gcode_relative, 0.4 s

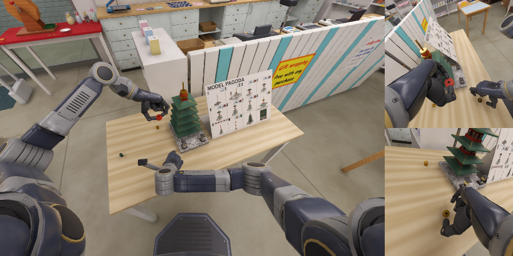R 387 128 28, 13 31 -94, 93 -37 0, 31, tips 16 15 107, 16 78 108, 6 43 74, -10 40 66, -21 39 60. L 492 142 251, -29 -20 -94, -57 82 0, 11, tips 18 -28 107, 18 -62 109, 6 -45 62, -10 -42 56, -22 -42 51. Base. Camera 109 3 680, 62 1 -79, 1 -100 0

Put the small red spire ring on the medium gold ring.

T1 G91 G1 X0.0 Y0.0 Z0.0 A0.0 B0.0 C0.0 S31.0
T2 G91 G1 X47.5 Y-47.6 Z62.5 A0.1 B-0.2 C10.1 S0.0
